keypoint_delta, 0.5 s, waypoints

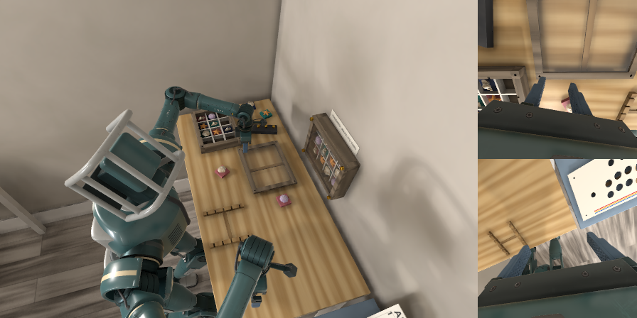R 42 860 254, 0 100 0, 5 0 -100, 110. L 31 1078 933, 1 100 0, 4 -1 -100, 46. Base. Camera 1180, 0 78 62, 100 0 0

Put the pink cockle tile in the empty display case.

R499500501501499499501499499 L499499501500500499500500499 B522466450
